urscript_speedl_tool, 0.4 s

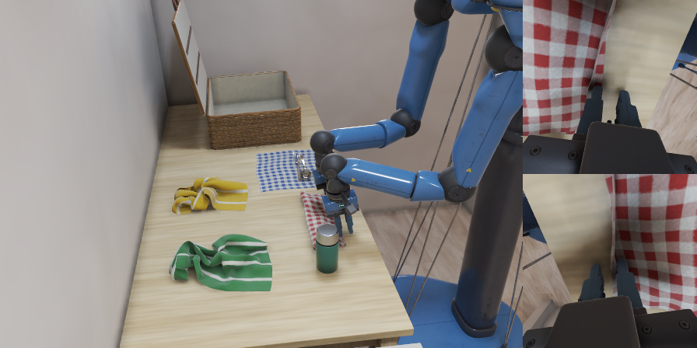R 182 905 1306, 17 98 2, -98 17 -9, 20. L 196 905 1157, 17 99 2, 98 -17 8, 20. Base. Camera 926, -3 52 86, 100 6 0

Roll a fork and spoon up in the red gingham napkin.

speedl(in_tool([0.000, -0.048, 0.008, 0.00, 0.00, 0.00]), a=5) # right
rq_move(202) # right
speedl(in_tool([0.000, 0.048, 0.008, -0.02, 0.00, -0.01]), a=5) # left
rq_move(200) # left
set_base([0.000, 0.000, 0.000])
